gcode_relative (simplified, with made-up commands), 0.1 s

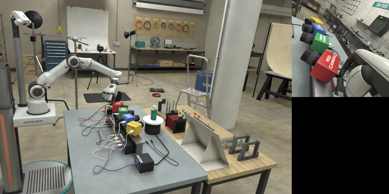R 634 -87 154, -8 -18 -98, -62 -76 19, 0, tips 24 55 154, 26 79 156, 9 64 89, -14 61 80, -31 60 72. Base. Camera 176 -1816 836, 39 87 -31, 92 -39 8

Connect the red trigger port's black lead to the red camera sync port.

G91 G1 X2.8 Y-1.4 Z0.6 A0.0 B0.0 C0.0 S0.4
M100 (base) -0.4 0.2 0.0
